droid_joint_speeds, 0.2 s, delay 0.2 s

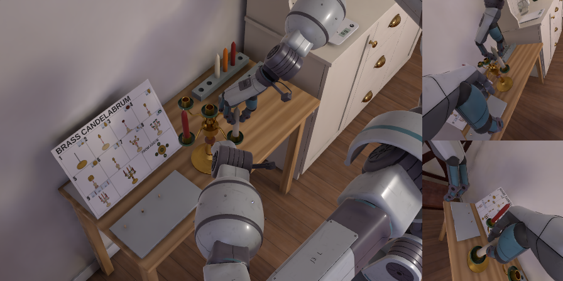R joints 108 29 -111 124 47 -53 67, 533 102 315, 5 -1 -100, 71 71 3, 7, tips 22 44 153, 30 73 154, 6 71 155. L joints 47 93 -53 143 63 -43 24, 416 290 320, 0 0 -100, -82 57 0, 65, tips 22 -15 153, 30 -100 155, 5 -100 155. Torso joints 551. Base. Camera -68 888 1485, 41 -45 -79, -75 -67 -1

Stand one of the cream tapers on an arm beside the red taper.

[0.04, 0.02, 0.02, 0.02, 0.07, 0.00, -0.03, 1.00, 0.000, 0.000, 0.000, 0.000, 0.000, 0.000, 0.000, 0.000, 0.000, 0.00, -0.01, 0.00, 0.00, 0.00, -0.01, 0.00, 0.46, 0.000, 0.000, 0.000, 0.000, 0.000, 0.000, 0.000, 0.000, 0.000, -0.001, 0.000, 0.000, 0.00]
